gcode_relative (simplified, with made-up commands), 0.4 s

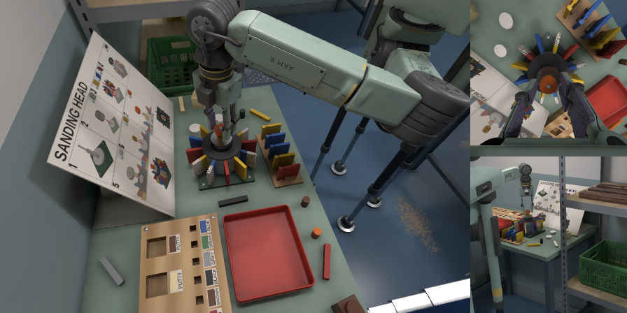R 731 -87 951, 0 0 -100, -35 94 0, 40. Base. Camera 939 286 1392, -34 -51 -79, -83 56 0

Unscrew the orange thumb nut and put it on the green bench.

G91 G1 X-0.4 Y0.0 Z0.0 A0.0 B-0.1 C-46.9 S39.9
